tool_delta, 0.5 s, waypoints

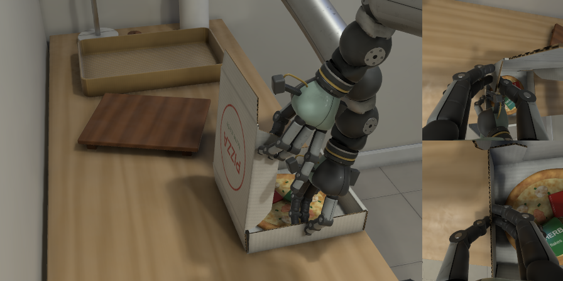R 182 744 807, -32 92 -21, -29 11 95, 0, tips 0 -10 144, 23 6 146, 0 6 146, -23 85 142. L 104 547 784, -54 84 1, -17 -13 98, 0, tips 0 10 144, 23 -5 146, 0 -6 147, -23 -77 146. Base. Camera 791, -1 56 83, 100 1 0

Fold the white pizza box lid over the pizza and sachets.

R501500499502501500501t500499500i500501500m500501500r500499500 L500501500500500500500t500493497i500502499m500514493r500500500 B500500500
